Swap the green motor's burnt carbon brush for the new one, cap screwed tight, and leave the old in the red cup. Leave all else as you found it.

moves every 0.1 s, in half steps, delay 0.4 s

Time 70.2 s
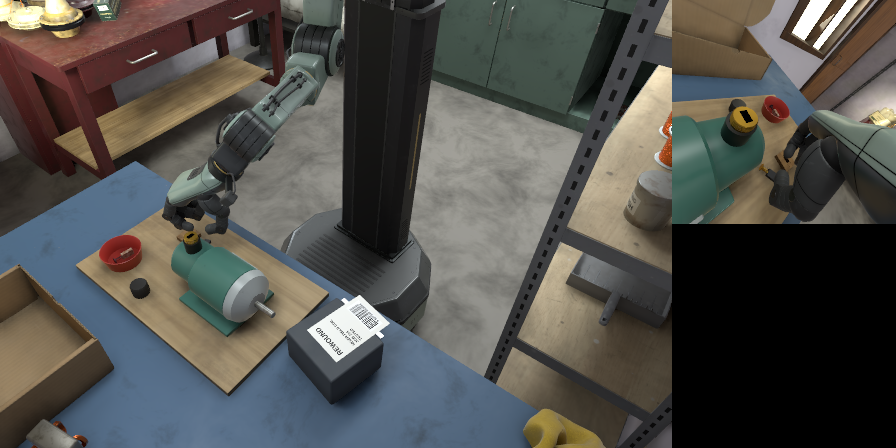C544 R432678433500600501402500520011t522535629i524578631m508553590r487548580e490620513

hold
R502504499t500502499i500499499
R502512499t500504498i500496498m500500498r500500498
R501520498t500501500i500499500m499500500r500500499
R501524498t500503499i500497499m500500498r500500499
R502524499t501505499i501496499m500500496r500500497
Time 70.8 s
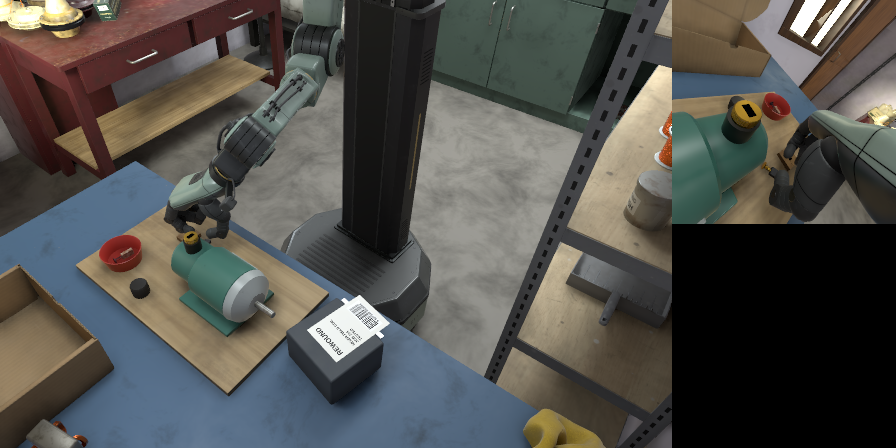C544 R432680433500600500402500522011t522535629i524578631m508553590r487548580e490620512

R502524499t500499501i500501501m500500501r500500501
R501518502t500497501m500500502
R500512500
R500508500m500500501
hold
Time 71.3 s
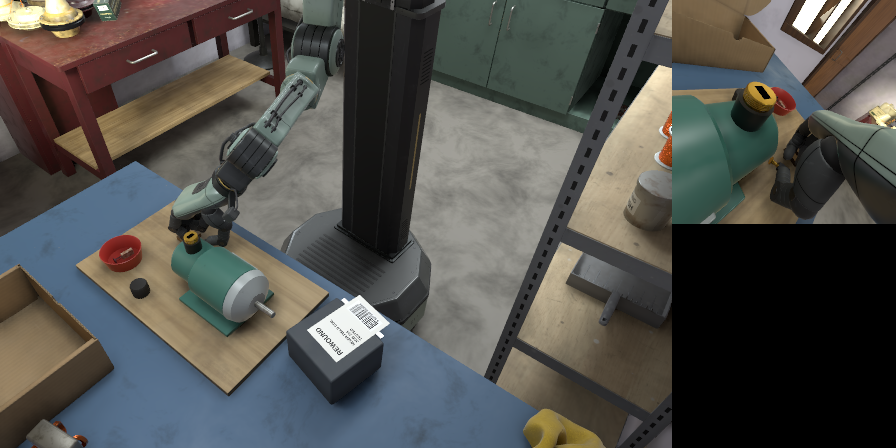C544 R433686433500600500402500522004t523540627i524573629m508553586r487548577e490619512

hold
hold
hold
hold
R501504502
hold
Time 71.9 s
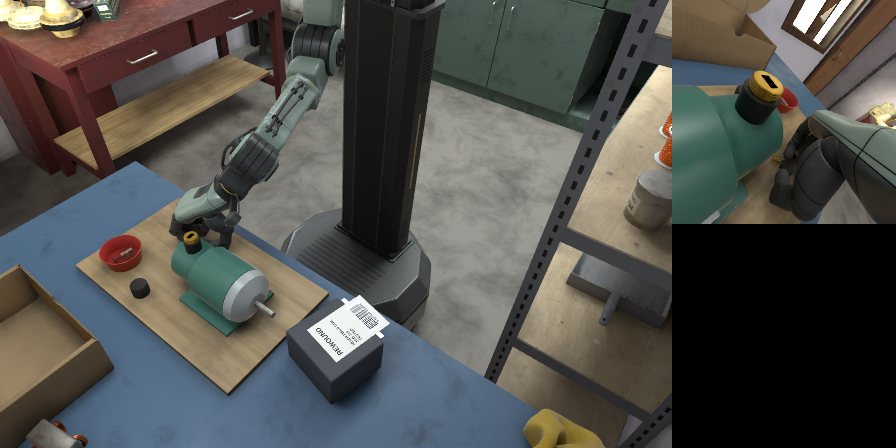C544 R433688433499600500402499522009t523536629i524576630m508553589r487548580e490619511

R500502500
hold
hold
R501504502i499500500
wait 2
Rt500504500i500497500
Rt500505500i501495500
R501502502
Ri501495500
Ri500495500
Rt500502500i500495500
Rt499503500i500495500
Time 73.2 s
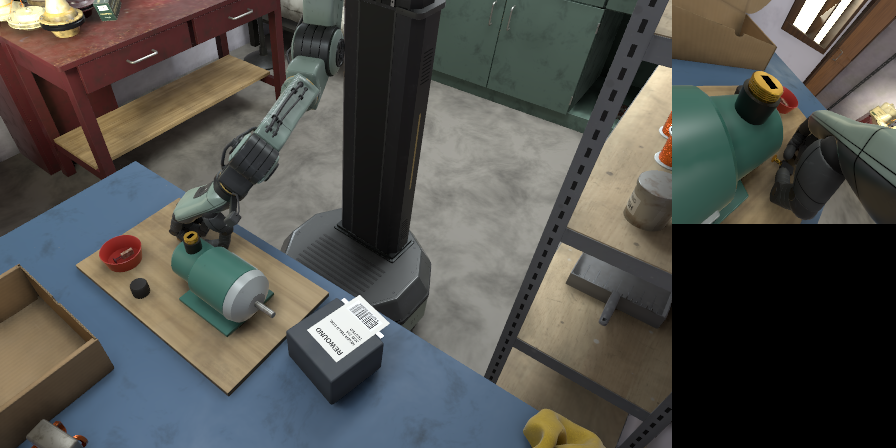C544 R432688433499600500402499522006t523539629i524575631m508553589r487548580e490619511

Rt500499500i500499500
Rt500502498i500498498m500500499r500500499
Rt501504497i501496497m500500496r500500496
hold
Rm500500496r500500496
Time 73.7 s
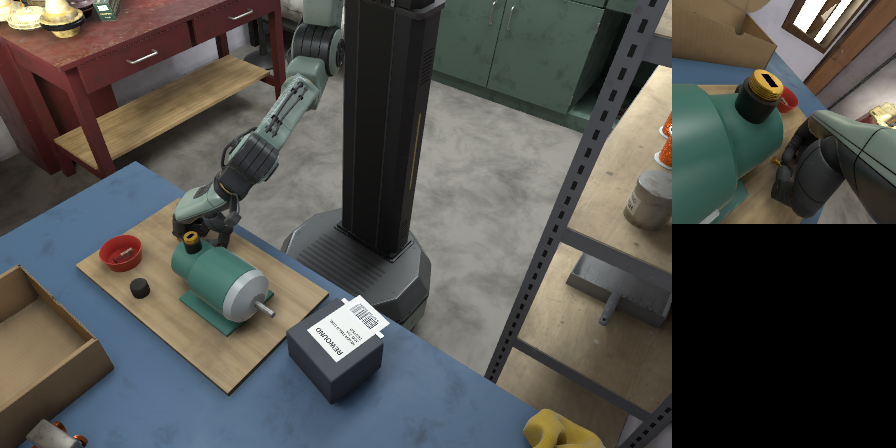C544 R433688433500600500402500522000t522541629i524568631m508553589r487548580e490619511

R500502500t500505498m500500496r500500497
Rm500500496r500500497
Rm500500496r500501497
hold
Rm500500496r500501497
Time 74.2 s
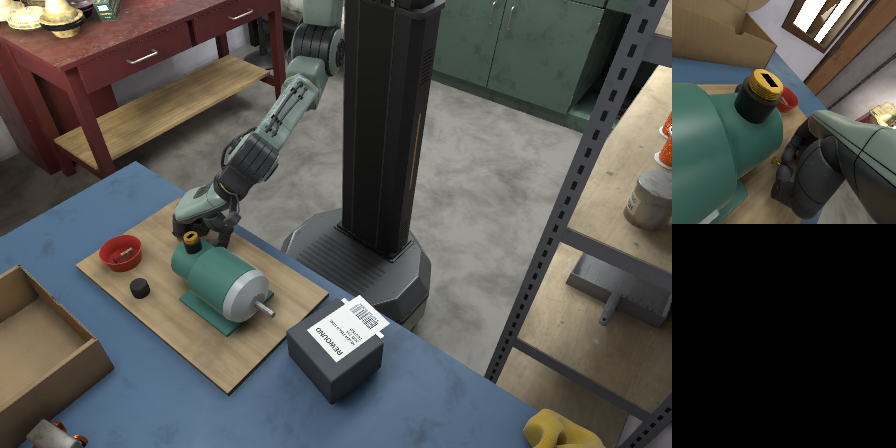C544 R433688433500600500402500522000t523541628i525568630m508553585r487548575e490619511

hold
Rm500500497r500501497
R500498500m500501498
R500496500
R500490500m500501499r500501499
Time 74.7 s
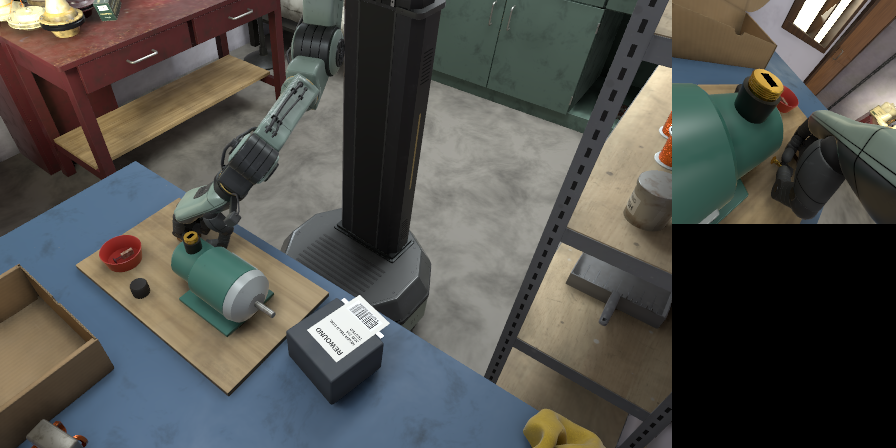C544 R433688433500600500402500522000t523541628i525568630m508553580r487549571e490619511

R500484500
R499480498
R499480498
R500478500
R498474501
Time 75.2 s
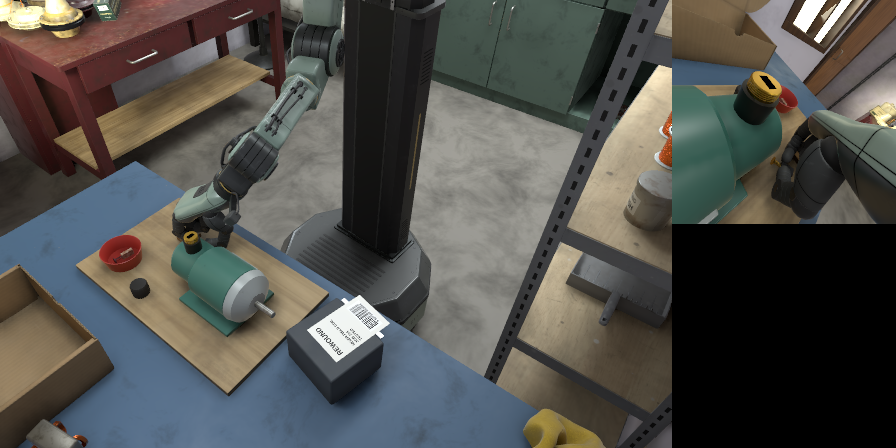C544 R433687433500600500402500522001t522541628i525568630m508554576r487551568e490620512

R498476501
R500482500
R500490500
R500496500
hold
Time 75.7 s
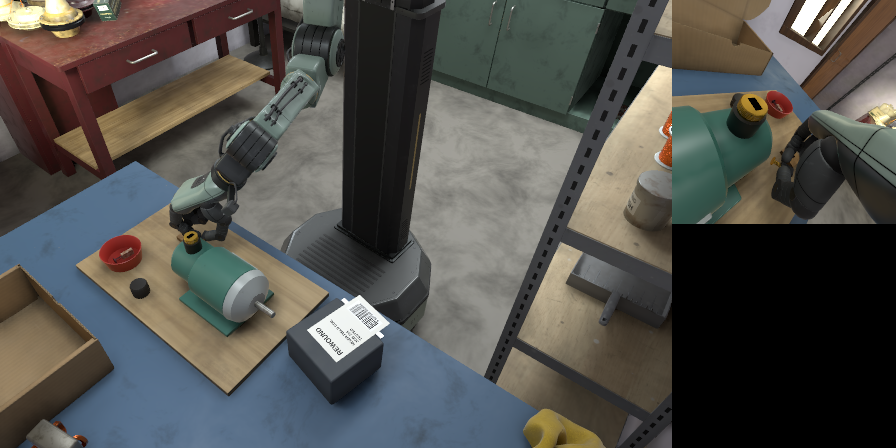C544 R433681433500600500402500522001t522541628i525568630m508554576r487551568e490620512

hold
R502490499494496502500t501507497i501494497
R502478499486490502500i501493497
R504464499473482502500t501508497
R504450499465474502500
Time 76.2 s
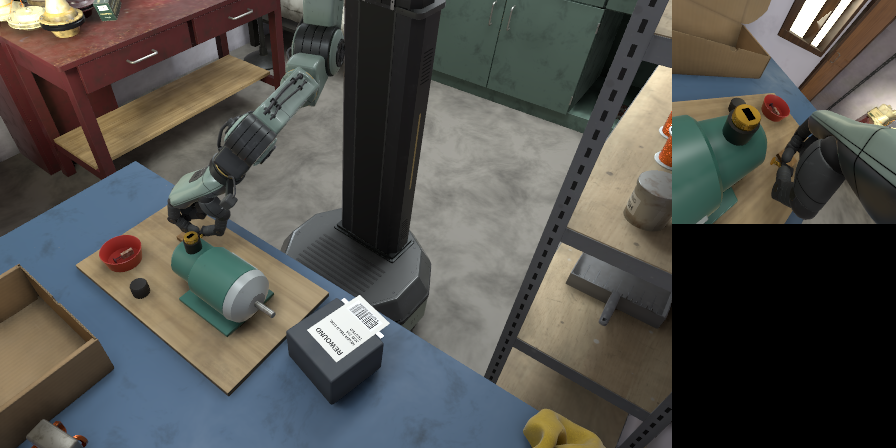C544 R433679433500600500402500522001t522541628i525568630m508554576r487551568e490620512

R502442501458470500500
R502438499455468496500
R501440498455468495500
R503446495454470493500
R501460489458472492500
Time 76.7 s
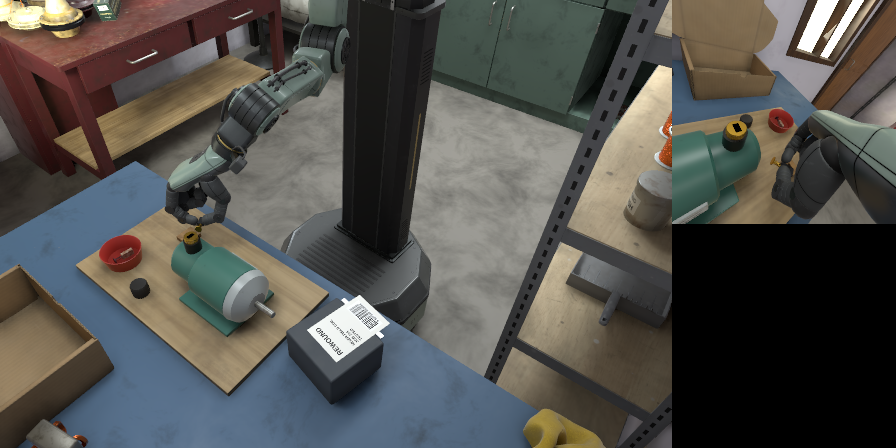C544 R433669431501598478400502505001t522541629i524568631m508554576r487551568e493624524

R498472486462474490500
R497482484465476487500
R499488482467478487500
R498492478469478486500
R496494478471478486500
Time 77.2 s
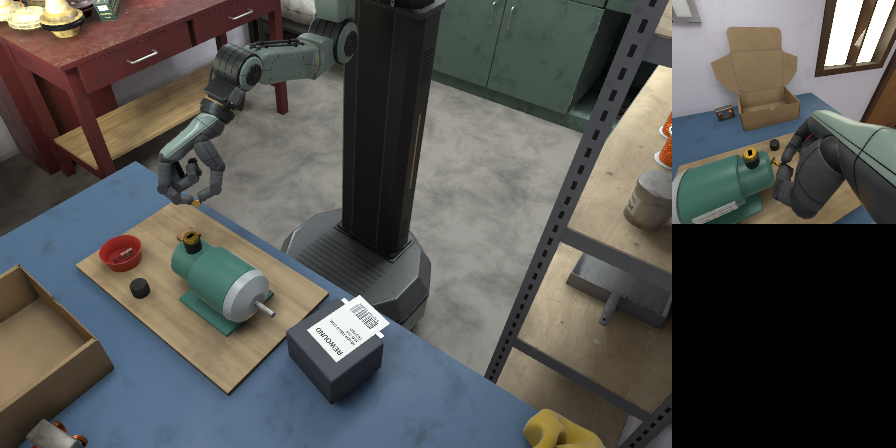C544 R435654428518581444403504474000t522542629i524568631m508554576r487551568e498627542

R494496479472480483500
R496496478473480481500
R495496476473478481500
R495496474473478479500
R494496473474478476500
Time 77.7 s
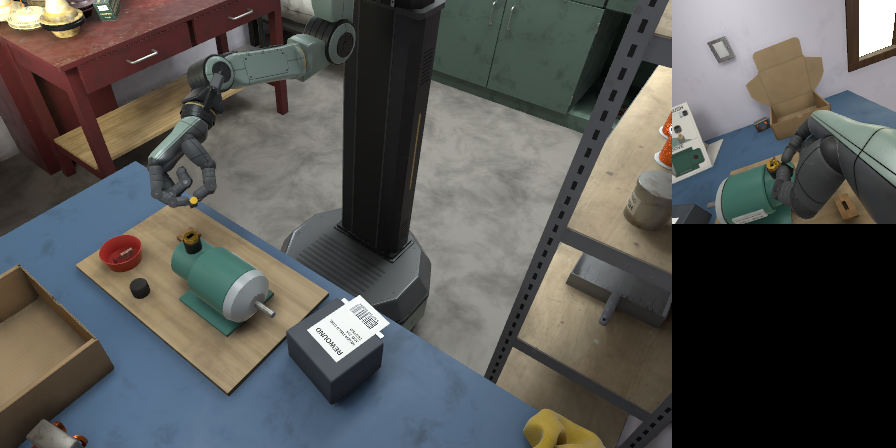C544 R435650422542558430412506453000t522542629i524568631m508554576r487551568e496627542

R494498473476478476500
R495498474476478476500
R496500478481482478500
R495506483487486483500
R497512488492492488500
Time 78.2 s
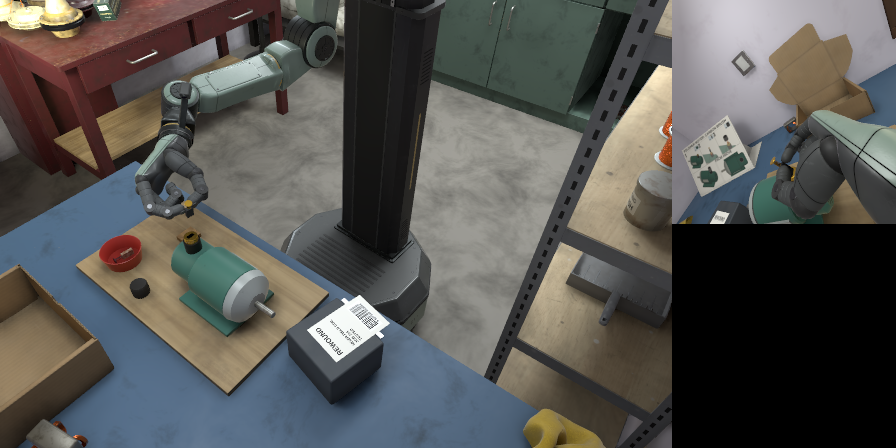C544 R435648415566529430426508433000t522542629i524568631m508554576r487551568e485625534

R498516494496496495500
R502518499
R500514500
R500510500
hold
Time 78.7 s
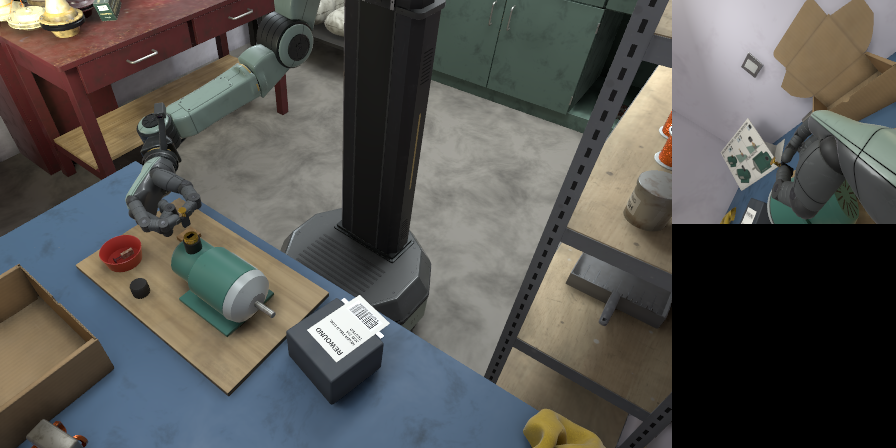C544 R435648410578508438437510423000t522542629i524568631m508554576r487551568e472619523

R500502500
hold
hold
R500500500
R500504500
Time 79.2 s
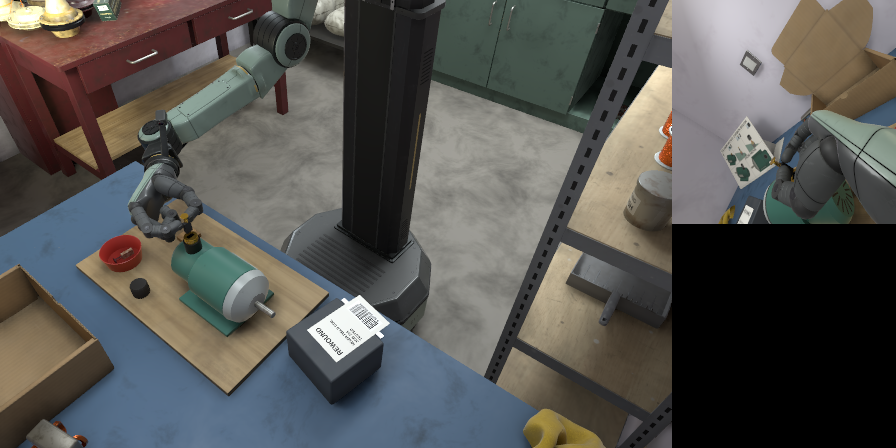C544 R435651410578508438438509422000t522542629i524568631m508554576r487551568e470618522

R502506499
R502506499
R500506500
R500506500
R500508500
R500508500
R500510500
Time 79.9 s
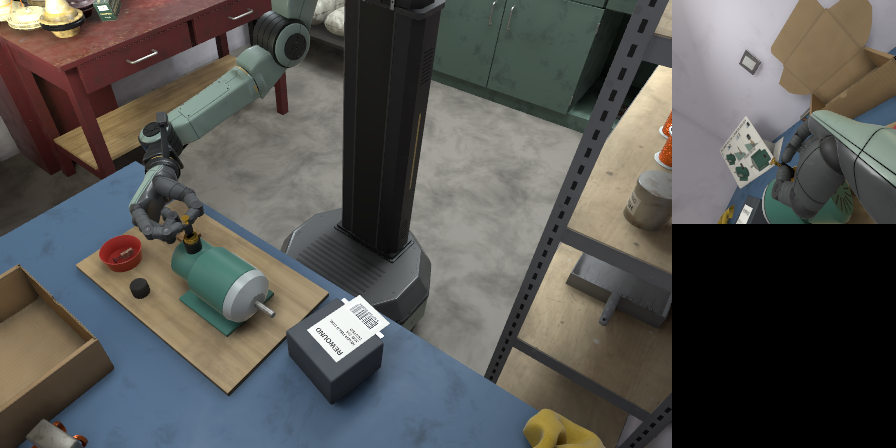C544 R435652410578508438438509422000t522542629i524568631m508554576r487551568e470618522

R500512500
R500512500
R500512500
R500510500
hold
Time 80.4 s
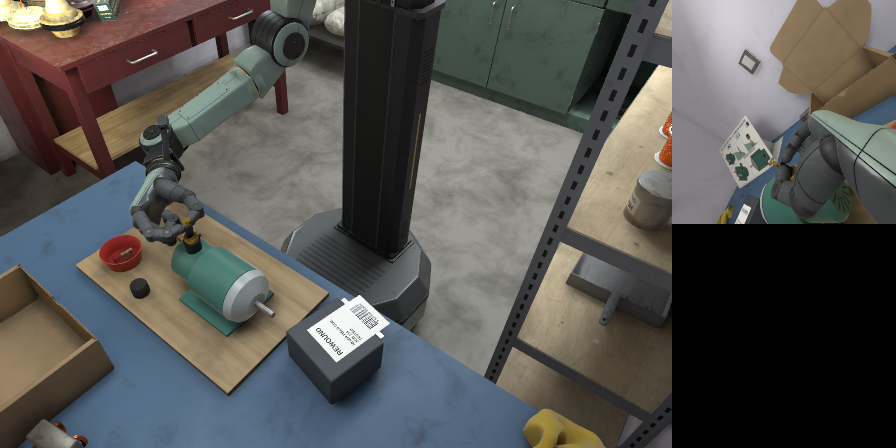C544 R435654410578507438438509422001t523541629i524568631m508554576r487551568e469618521

hold
hold
hold
hold
R502502499
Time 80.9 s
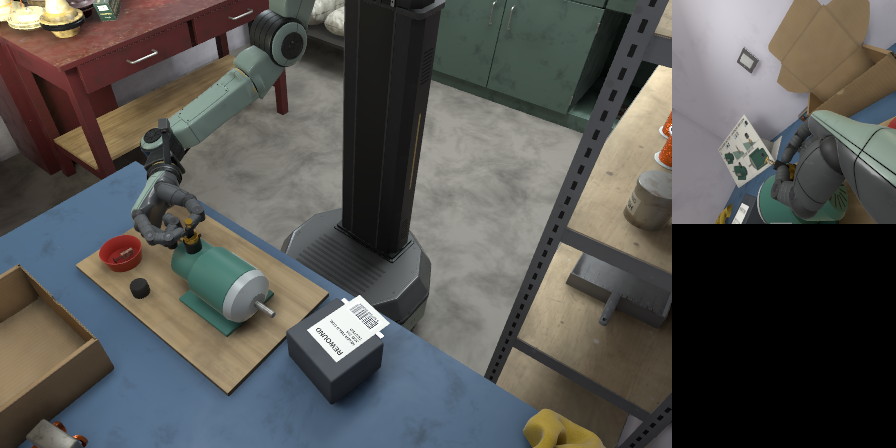C544 R435656410578508438438509422001t523541629i524568631m508554576r487551568e468617520

hold
hold
R502502499
hold
hold
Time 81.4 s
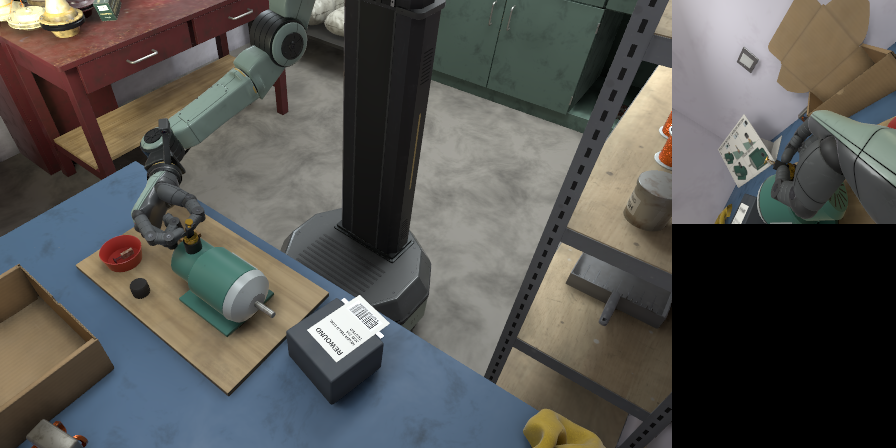C544 R435656410578508438437509423000t523542629i524568631m508554576r487551568e469617520

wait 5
R502502499499500498500
R500502500
R500504500497500497500
R498504501496500495500
R498504501496500495500
R500504500496500495500
R501504502496500495500
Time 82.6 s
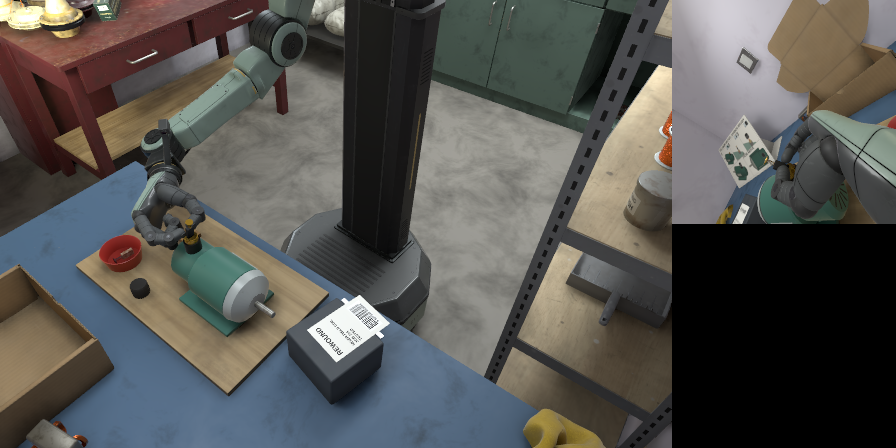C544 R435656410578506438438509422001t523541629i524568631m508554576r487551568e468617520

R499506502496500493500
R498506501494500493500
R500506500494500493500
R502508499496500493500
R502508499496500493500
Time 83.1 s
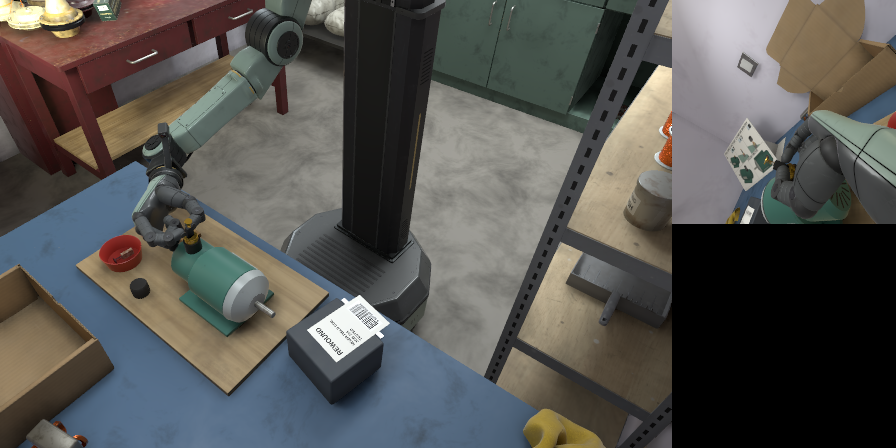C544 R435656410578500438438509422001t523541629i524568631m508554576r487551568e466616519

R504508501498500492500
R504508501498498492500
hold
R506508498499500496500
hold
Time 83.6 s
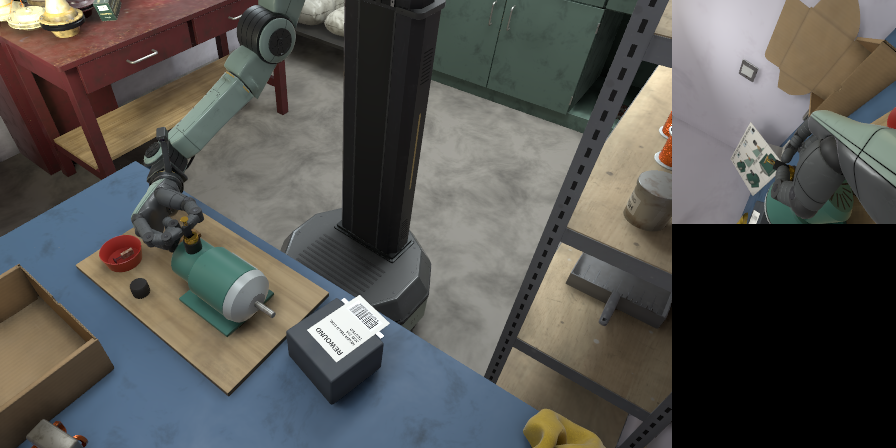C544 R434655410578492437438509422001t523541629i524568631m508554576r486551567e463613516

R508508500
hold
hold
R506504498
R504500499501498498500
R502496499504498501500
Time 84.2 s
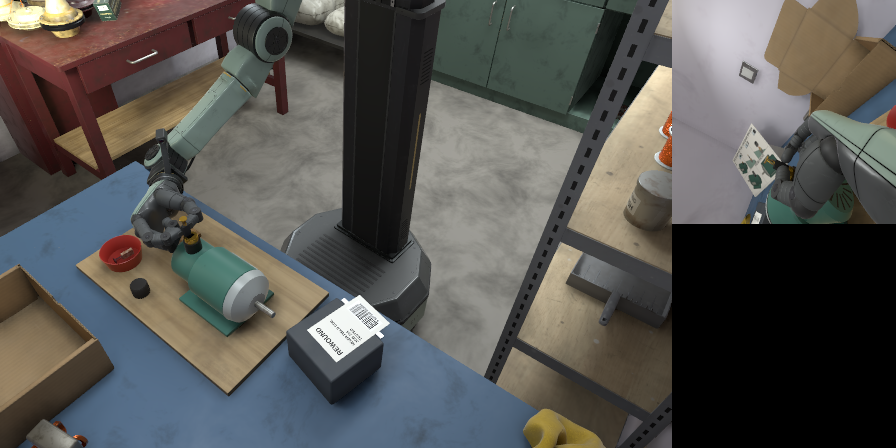C544 R434655410578491438438508422001t523541629i524568631m508554576r486551567e461612514

R502494499506500505500
R502492501506500507500
R502494501507500508500
R502496499507500508500
R504500499507500508500
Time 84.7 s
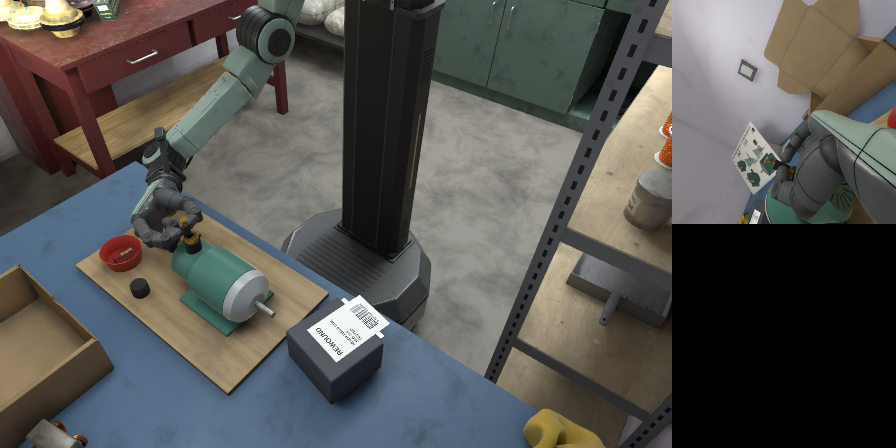C544 R434655410578493438439510422001t523541629i524568631m508554576r487551567e462613516

R504500499507500508500
R504500499506500507500
hold
R500500500
hold
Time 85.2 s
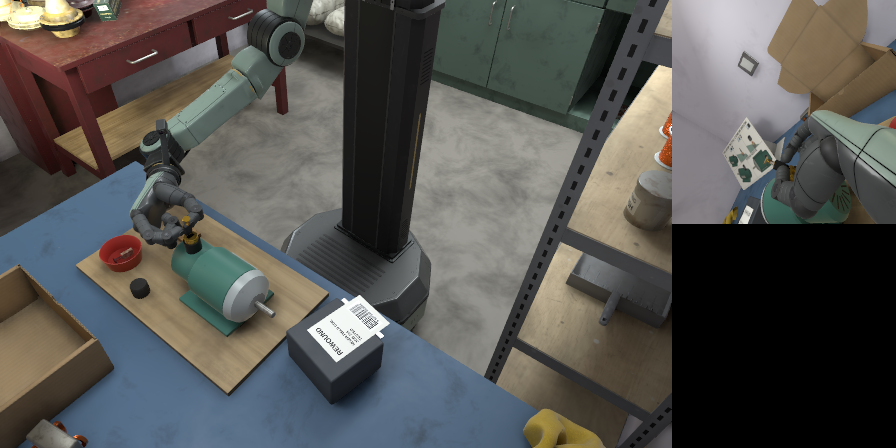C544 R435655410578504438438509422001t523541629i524568631m508554576r487551567e467617520

hold
hold
R500502500501500502500
R500504500
hold
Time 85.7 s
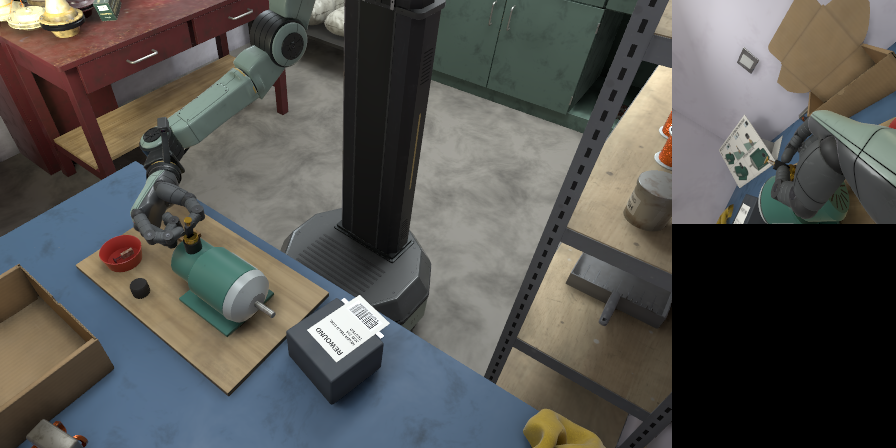C544 R435655410578507438438510422001t523541629i524568631m508554576r487551567e469617521

R502502499
hold
R502502499
hold
R500502500
R500504500
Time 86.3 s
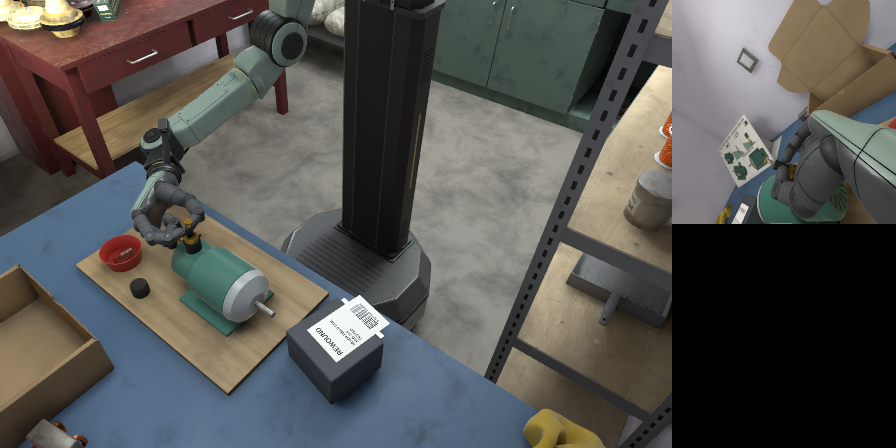C544 R435656410578508438438509422001t523541629i524568631m508554576r487551567e469617520

hold
hold
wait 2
R500502500
R500500500
R502500499502500501500
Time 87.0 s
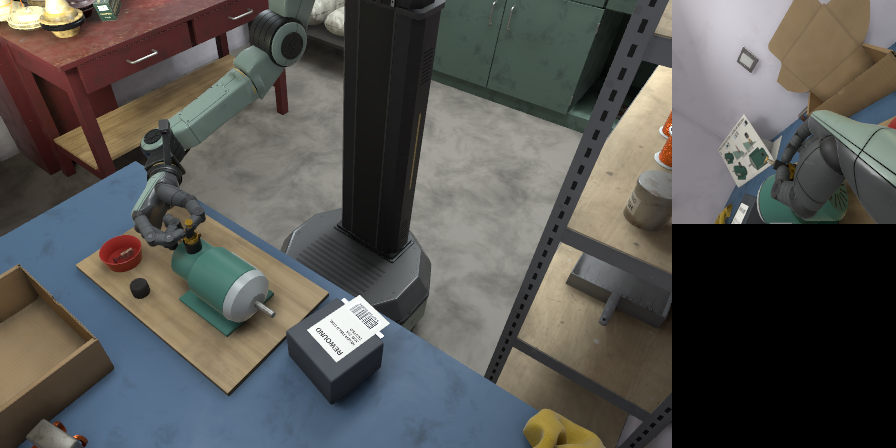C544 R435656410578508438438509422001t523541629i524568631m508554576r487551567e468617520

R501500498
R501500498501500502500
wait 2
R500502500
hold
R500502500
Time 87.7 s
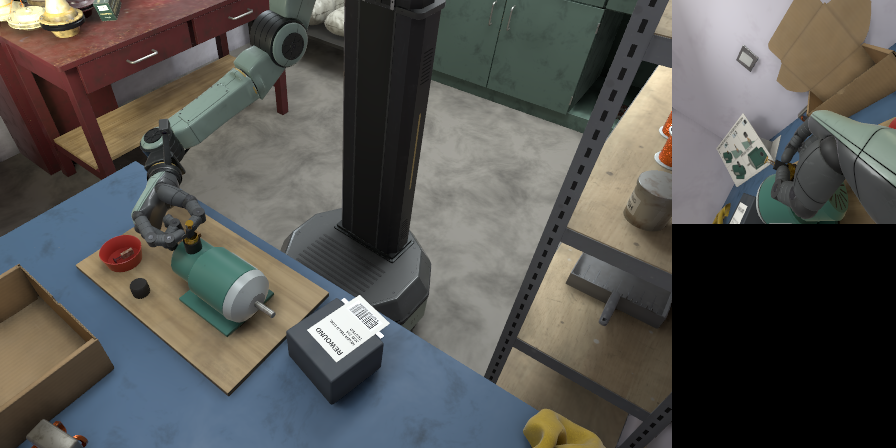C544 R436656409578509438437509423001t523541629i524568631m508554576r487551567e469617520

R500502500
hold
hold
R500502500499500498500
R498502501
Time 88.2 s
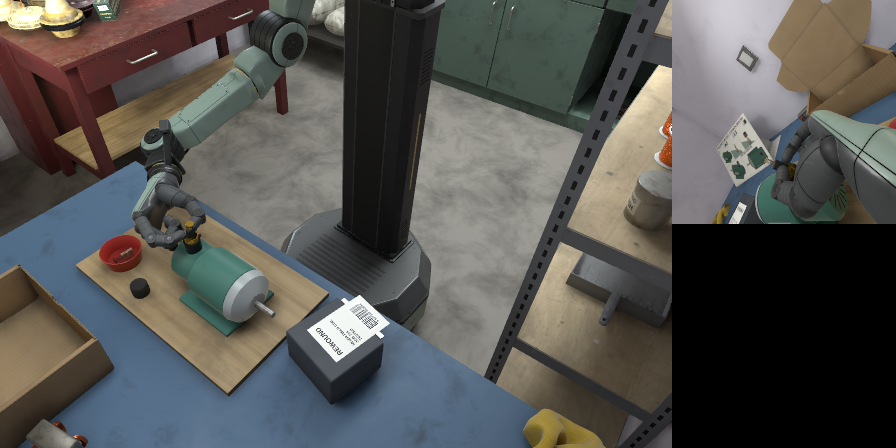C544 R436656409578509438437509423001t523541629i524568631m508554576r487551567e469617520

R498502501498500499500
R499502502497500497500
R497502503
R497502503499502496500
hold
R498502501498500499500
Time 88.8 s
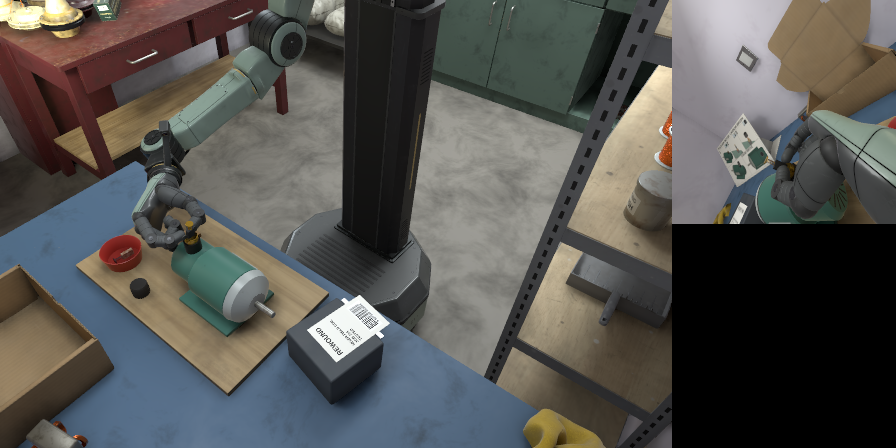C544 R435657409578508438438509422001t523541629i524568631m508554576r487551567e468617520

hold
hold
hold
R500500500503500503500t501504498i501496498
R500500500506500507500t500501500i500499500
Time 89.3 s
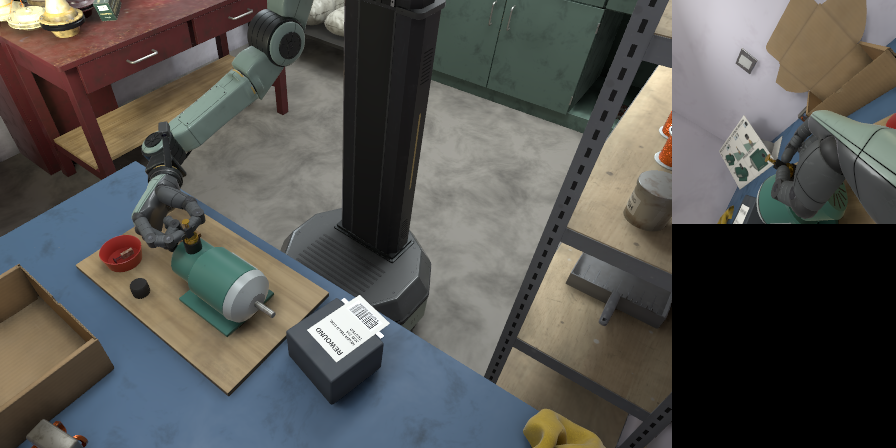C544 R435657410578505438437509423000t523542629i524568631m508554576r487551567e467616519

R498500501509500508500t500499500i500501500
R498498501507500508500
R500498500504500507500t500498500i500502500
R500498500504500505500t500498500i500502500
R500500500503500503500t500495500i499506500m500499506r500498505
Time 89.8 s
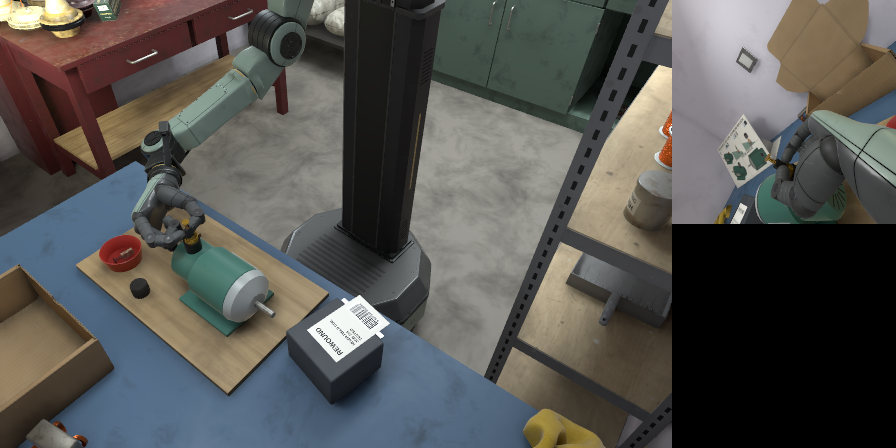C544 R435657410578508438437509423000t523541629i525568631m508554576r487551567e468617520

Rt500492500i499509499m500499507r500497508
R497498503t500492500i499509500m500500507r500498509
R493496506t499496500i499506500m500500507r500499507
R486492510501498502500m500500506
R483486513504496505500m500499505r500500502
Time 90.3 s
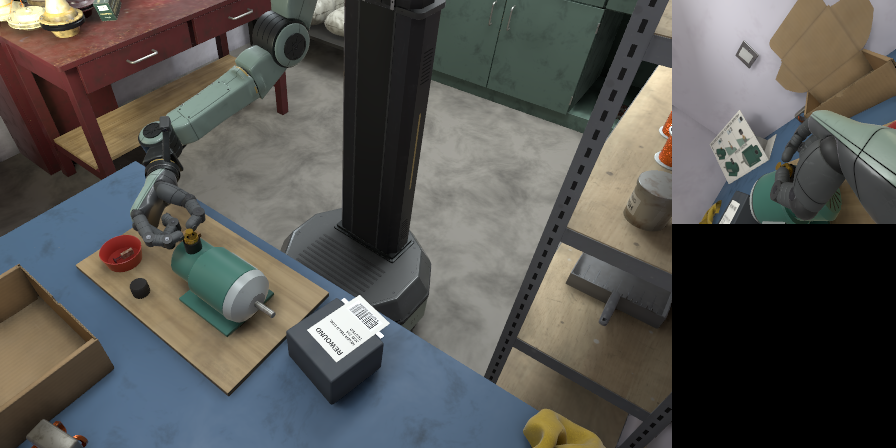C544 R435657410577516438437509423005t523539629i524571631m508554577r487551568e470618522

R484472511508490514500r500500501
R488462508514482525500
R491452505519476536500
R494444502521472544500
R498440499520470548500
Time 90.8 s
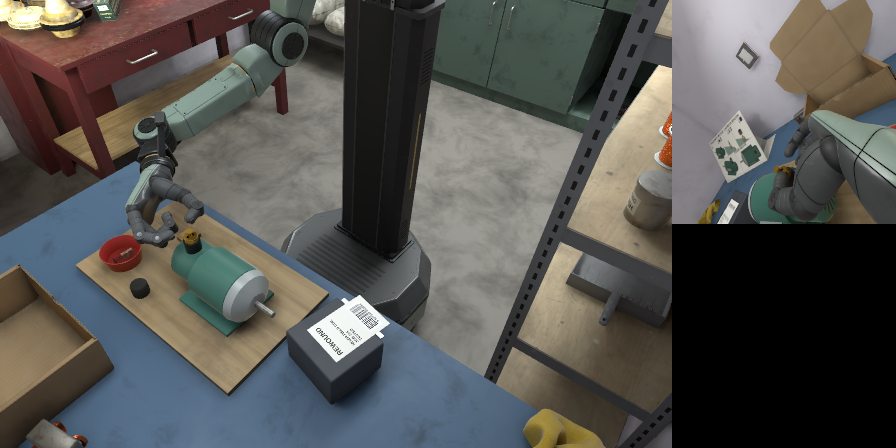C544 R432655412578518440438509422015t522532629i523580631m508553588r487548579e469618522

R499442498518472549500
R499448498515476544500
R499460498511480536500
R502476499504486522500
R502488499503492510500
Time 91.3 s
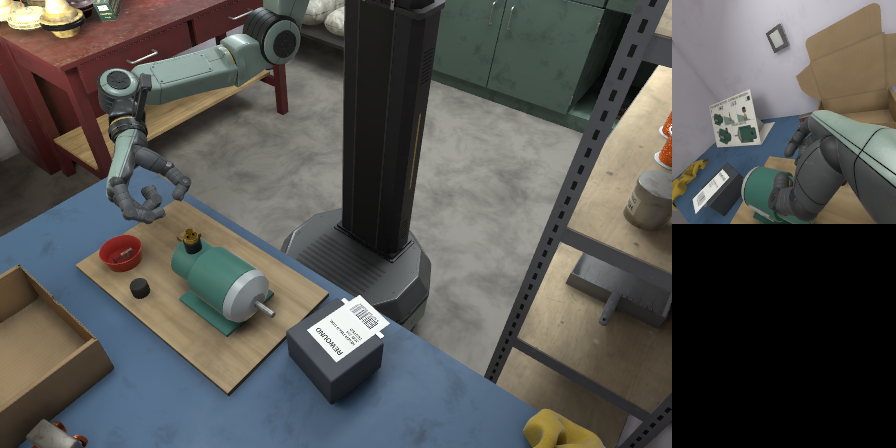C544 R430643414575554463454504411015t522532629i523581631m508552589r487548579e465615518

hold
hold
hold
hold
Rt501500501i500501502m500500501
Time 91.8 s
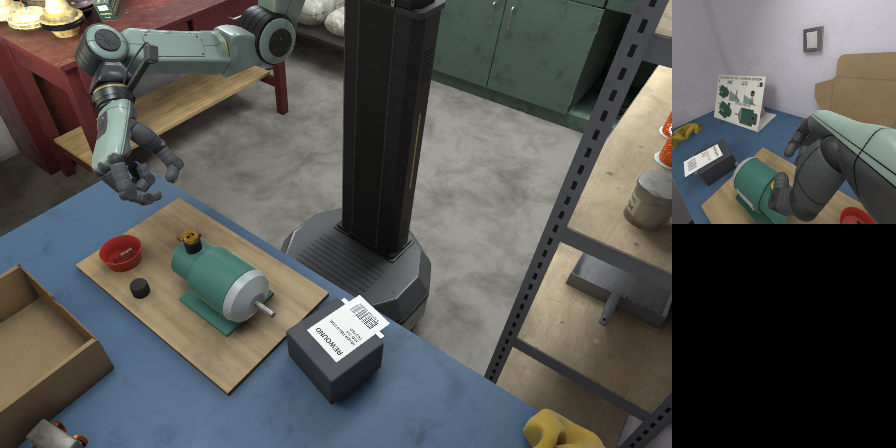C544 R429635415561576479467500406015t522532629i523581631m508552589r487548579e463612513

Rt501493510i500510512m499501514
Rt501479518i502527519m498513537
Rt499465517i503538514m499546554
Rt500465509i506531505m501563545
Rt498477501i507516500m502553521
Rt498490498i505505499m502532503
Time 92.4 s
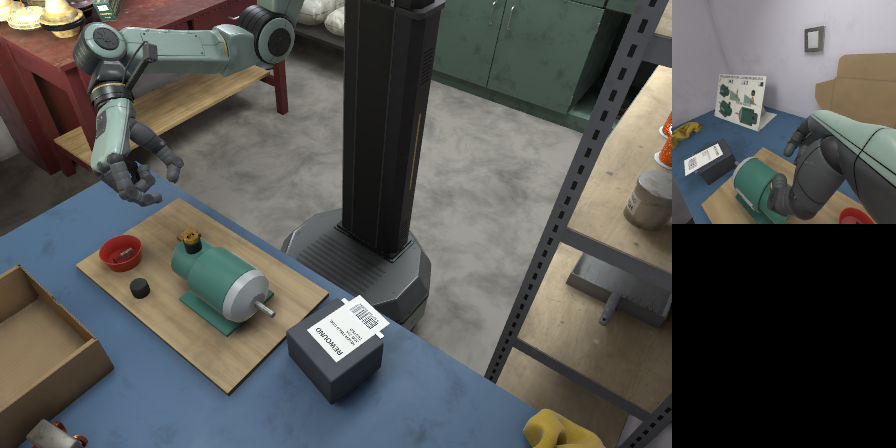C544 R429635415561576479468500405023t523528636i522587640m508552598r487548579e462612513

Rt497496499m501515499
hold
Rm500503500
hold
hold
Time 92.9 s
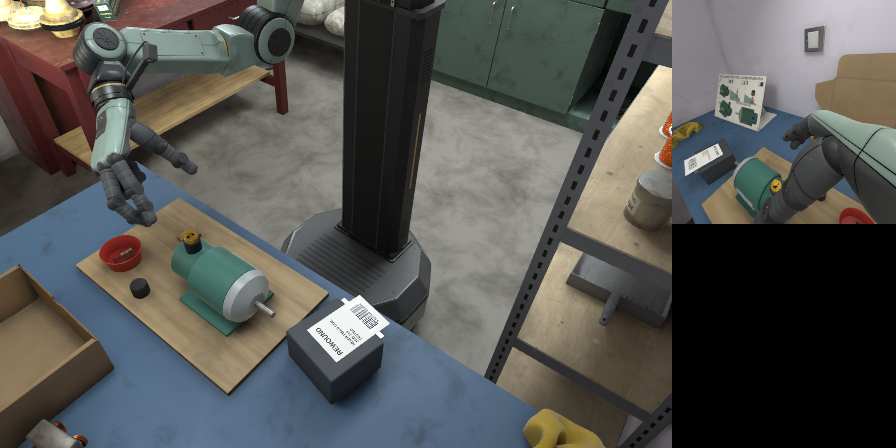C544 R429635415561576479468500405114t521489648i530623650m508621650r487548579e462612513

R493506496502498506500t500508501i500499499m500496500
R483516491504498513500t500512501i500495499m500493500
R470526484507498525500t500513501i500493499m500490500
R460536478510496535500t500511500i501494498m500489500
R455544474511494538500t500511500i501493499m500489500
R453550474512494542500t500511500i500492500m500489500
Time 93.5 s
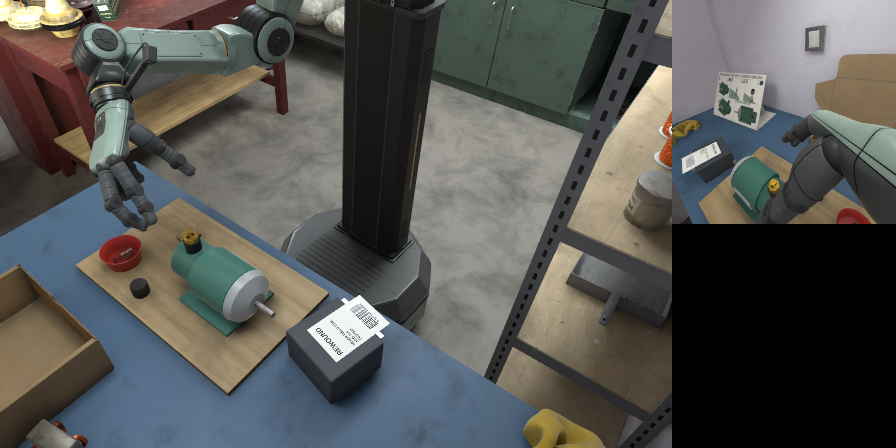C544 R428636414559579481468500405110t519491648i530618651m508624650r487548579e462612513

R457556475512496540500t500511500i500490500m500489500
R465566479511496538500t500510500i500490500m500489500
R472574483508496535500t500503500i500489500m500489500
R480580487507496529500t500503500i500495500m500495500
R487576491505498524500t500502500i500495500m500496500
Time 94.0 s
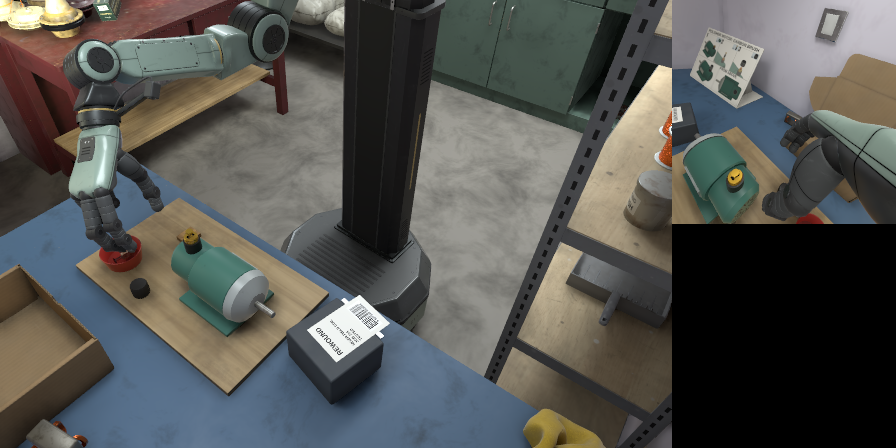C544 R415649408530595492473500404077t519510649i531607650m508606650r487548579e460607506

R490566495502498520500t500499500i500499500m500499500
R495548497t500503500i500497500m500497500r500500499
R499530498500500506500t500501500i500499500m500499500r500500501
R500514500t500503500i500499500m500499500r500500501
R501506502t500501500m500501500r500500501
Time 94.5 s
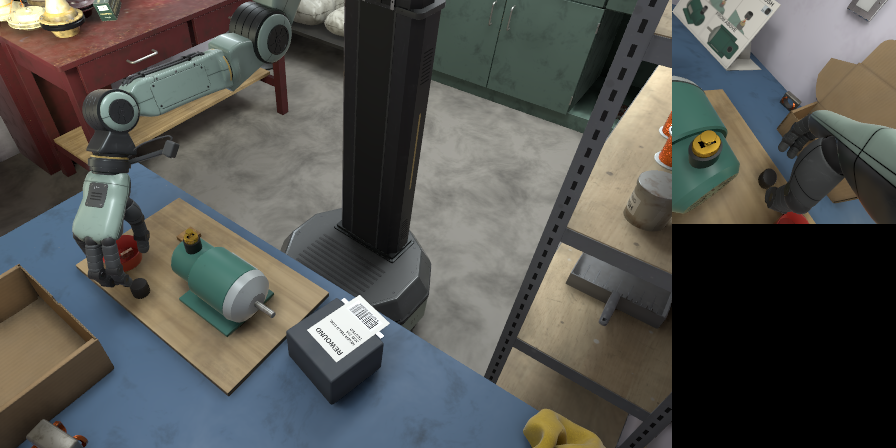C544 R408669405504600500476501403058t519517649i531595650m508595650r487548579e462606501

R500502500
hold
Rt500499500
hold
Rt500502500i500498500m500498500
